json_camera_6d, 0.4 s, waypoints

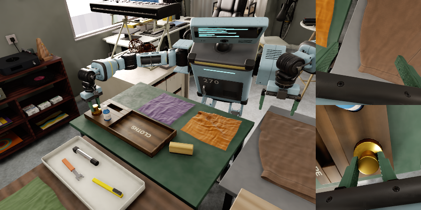R -366 17 1244, 6 83 55, -65 45 -61, 35. L 506 18 908, 6 83 55, 90 20 -39, 110. Base. Camera 755, -6 -83 -55
{"right": {"position": [-0.366, 0.017, 1.244], "rotation": [0.759, 0.322, -0.566, -0.648, 0.454, -0.611], "gripper": 0.035}, "left": {"position": [0.506, 0.018, 0.908], "rotation": [0.438, -0.520, 0.734, 0.897, 0.201, -0.393], "gripper": 0.110}, "base": [0.000, 0.000, 0.000]}

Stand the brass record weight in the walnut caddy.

{"right": {"position": [-0.365, 0.023, 1.249], "rotation": [0.759, 0.322, -0.566, -0.648, 0.454, -0.611], "gripper": 0.000}, "left": {"position": [0.507, 0.018, 0.908], "rotation": [0.438, -0.520, 0.734, 0.897, 0.201, -0.393], "gripper": 0.110}, "base": [0.000, 0.000, 0.000]}
